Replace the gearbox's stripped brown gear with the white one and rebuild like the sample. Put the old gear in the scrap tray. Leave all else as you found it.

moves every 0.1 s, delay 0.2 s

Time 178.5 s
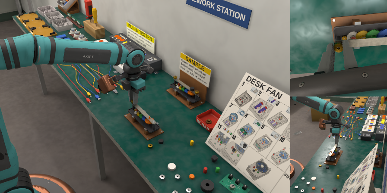C537 R485693497500600500568500426017

hold
hold
hold
R499498499500487500500
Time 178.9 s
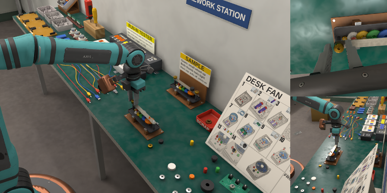C537 R485694497500600500568500426027

R499498499500465500500
R499499499500444500500
R499499500500433500500
R499499500500429500500
R499499500500428500500
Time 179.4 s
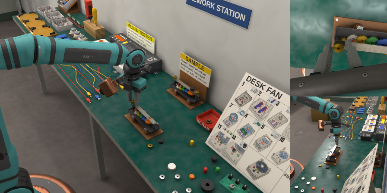C537 R485694497500600500591500460027

R499499500501428500500
R499499500501428499500
R499499500501428499500
R499498499500428499500
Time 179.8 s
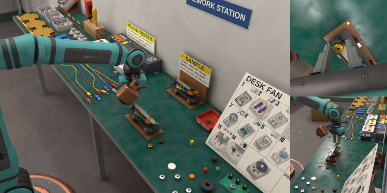C537 R485694497499600500592501540027

R499498499500428499500
R499498500500428500500
R499499500500428500500
R499499500500428500500
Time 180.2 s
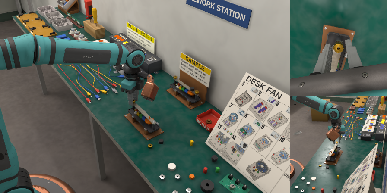C537 R486694497500600500531500595027

R499499499501428499500
R499499499501428500500
R499499499501428500500
R499499500500428500500
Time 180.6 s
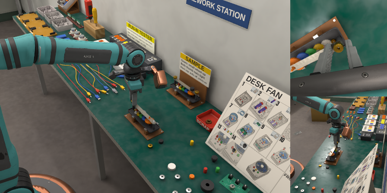C537 R486694497500600500451500587027

R499499500500428500500
R499498500500428500500
R499498500501428500500
R499498500501428500500
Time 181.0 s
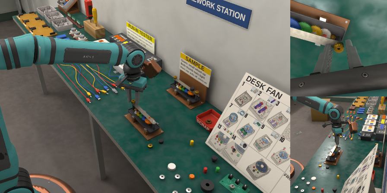C537 R485694497500600500402500521027

R499499499500428500500
R499499499500428500500
R499499500500428500500
R499499500500428501500
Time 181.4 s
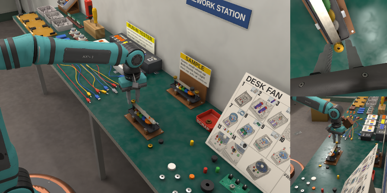C537 R485694497500600500419500442027

R499499500500428500500
R499499500500428500500
R499499500500440500500
R499499499499462500500
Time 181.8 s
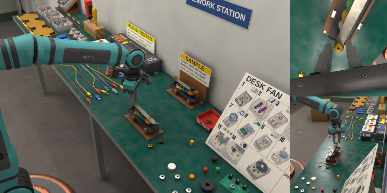C537 R486694497500600500489500401027

hold
hold
R499498500500500500473
hold
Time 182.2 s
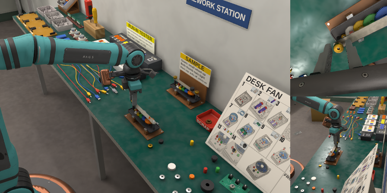C537 R486694497500600500532500405027

hold
hold
R499499500500512500500
R499499500500535500500
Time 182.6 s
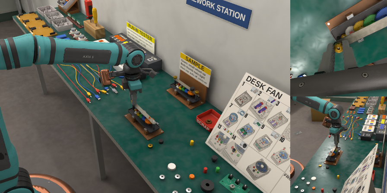C537 R485694497500600500532500405016

R499499500500556500500
R499499500500567500500
R499499500500571500500
R499499500500572500500
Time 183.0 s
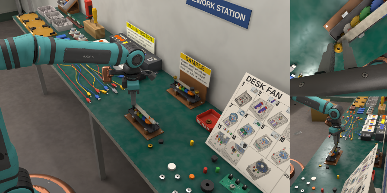C537 R485694497500600500491500400016

R499499500500572500500
R499499500500572500500
R499499500500572500500
R499499500500572500500
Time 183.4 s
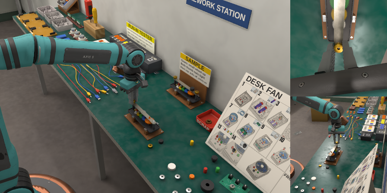C537 R485694497500600500421500439016

R499499500500572500500
R499499500500572500500
R499499500500572500500
R499499500500572500500
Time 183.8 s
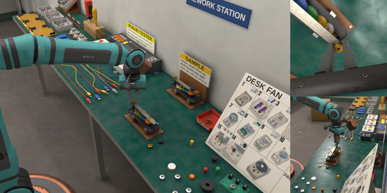C537 R485694497500600500402500518016

R499499500500572500500
R499499500500572500500
R499499500500572500500
R499498500500572500500
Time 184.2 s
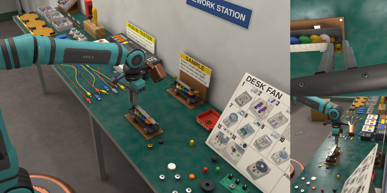C537 R485694497500600500448500585016

R499498500500572500500
R499498500500572500500
R499498500500572500500
R499498500500572500500
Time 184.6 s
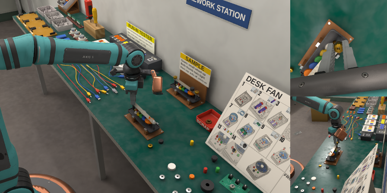C537 R485694497500600500528500596016

R499498500500572500500
R499498500500572500500
R499498500500572500500
R499498499500572500500
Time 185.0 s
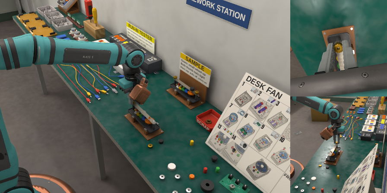C537 R485694497500600500590500543016

R499498499500572500500
R499498499500573500500
R499498500500560500500
R499498500500538500500
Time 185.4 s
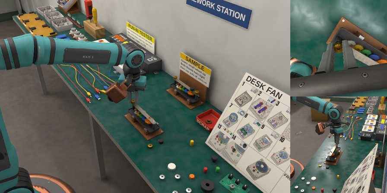C537 R485694497500600500593500462016

hold
hold
hold
hold
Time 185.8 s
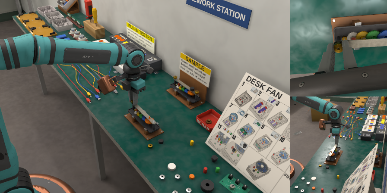C537 R485694497500600500568500426016

hold
hold
hold
R499497500
hold
hold
R499497500500500500511
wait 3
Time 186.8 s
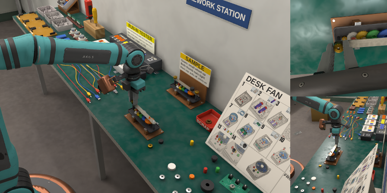C537 R485693497500600500568500426027

R499499499500487500500
R499499499500465500500
R499499499500444500500
R499499500500433500500
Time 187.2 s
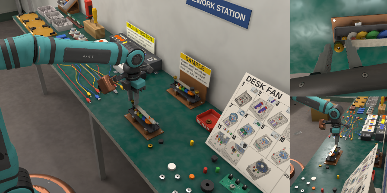C537 R485693497500600500577500436027

R499499500500429500500
R499499500500428500500
R499499500500428500500
R499499500500428500500
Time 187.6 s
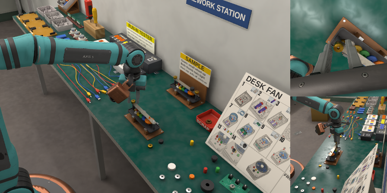C537 R485693497500600500599500510027

R499499500500428499500
R499499500500428499500
R499498500500428499500
R499498499500428500500
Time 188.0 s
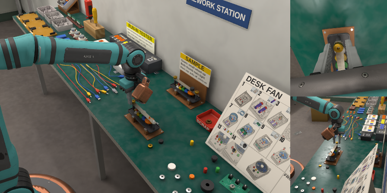C537 R486693497500600500559500581027

R499499499500428500500
R499499499501428500500
R499499500501428500500
R499498500501428500500
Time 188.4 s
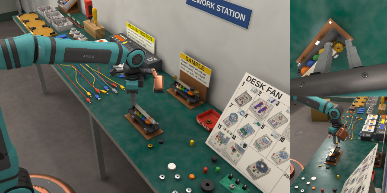C537 R486693497500600499480500598027

R499499500500428500500
R499499500500428500500
R499499500500428500500
R499499499501428500500
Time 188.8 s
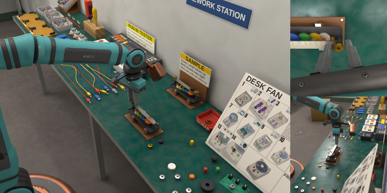C537 R485693497500600499414500551027

R499499499501428500500
R499499499501428500500
R499498500500428500500
R499498500500428500500
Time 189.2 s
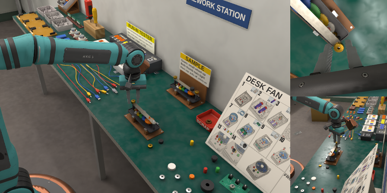C537 R486693497500600500405500470027

R499498500500428500500
R499499500500427500500
R499499500500428500500
R499499500499428500500
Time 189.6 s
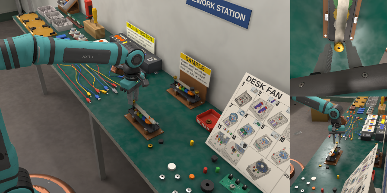C537 R485693497500600501459501409027

R499499499499441500500
R499499499499462500500
hold
hold
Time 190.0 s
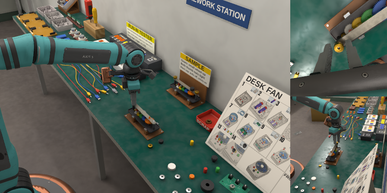C537 R485693497500600500528500404027

R499499500500500500473
hold
hold
hold
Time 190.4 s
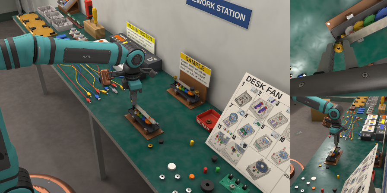C537 R485693497500600500532500405017

R499499500500513500500
R499499500500535500500
R499499500500555500500
R499499500500567500500
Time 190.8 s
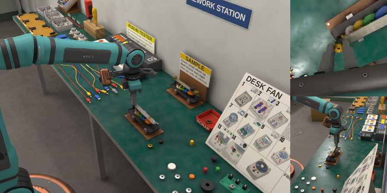C537 R485693497500600500519500402017

R499499500500571500500
R499499500500572500500
R499499500500572500500
R499499500500572500500
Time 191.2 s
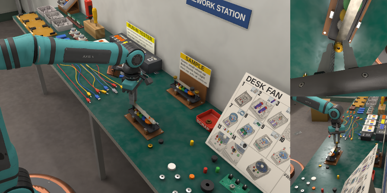C537 R485693497500600500443500418017

R499499500500572500500
R499499500500572500500
R499499500500572500500
R499499500500572500500
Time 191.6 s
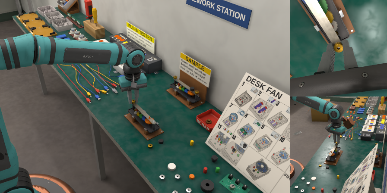C537 R485693497500600500401500487017

R499499500500572500500
R499499500500572500500
R499499500500572500500
R499499500500572500500
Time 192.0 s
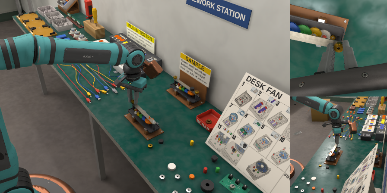C537 R485694497500600500424500565017

R499499500500572500500
R499499500500572500500
R499499500500572500500
R499499500500572500500
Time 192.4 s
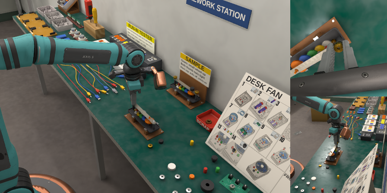C537 R485694497500600500497500600017

R499499500500572500500
R499499500500572500500
R499499500500572500500
R499499500500572500500
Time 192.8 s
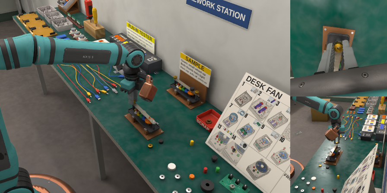C537 R485694497500600500572500569017

R499499500500573500500
R499499500500573500500
R499499500500572500500
R499499500500572500500
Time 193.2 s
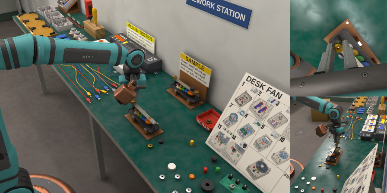C537 R485694497500600500600500492017

R499499500500559500500
R499499500500537500500
R499499500500516500500
hold
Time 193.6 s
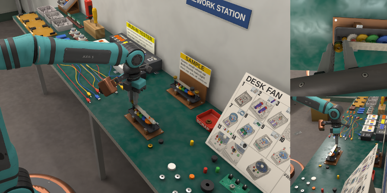C537 R485694497500600500571500429017

hold
hold
R499499500500500500510
hold
hold
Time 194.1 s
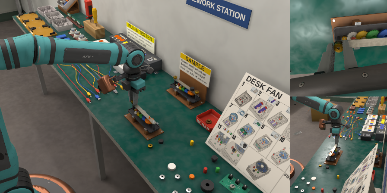C537 R485694497500600500568500427017

hold
R499498499500496500500
R499498499500477500500
R499498499500455500500
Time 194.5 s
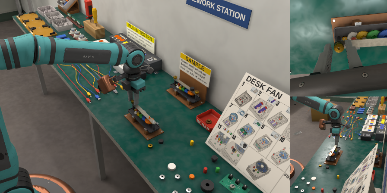C537 R485694497500600500568500427027

R499499500500437500500
R499499500500430500500
R499499500500428500500
R499499500500428500500
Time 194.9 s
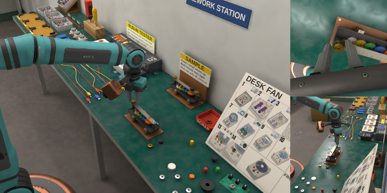C537 R485694497500600500598500479027

R499499500500428499500
R499499500500428499500
R499499500500428499500
R499498499500428500500
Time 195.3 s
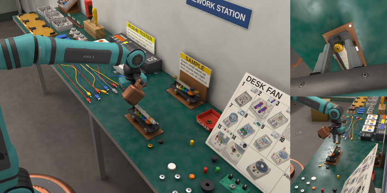C537 R486694497500600500581500558027

R499498499500428500500
R499498499500428500500
R499499500501428500500
R499499500501428500500
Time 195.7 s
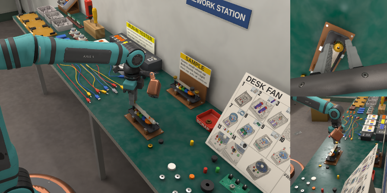C537 R486693497500600499511501599027

R499499500501428500500
R499499500501428500500
R499499500500428500500
R499499499500428500500
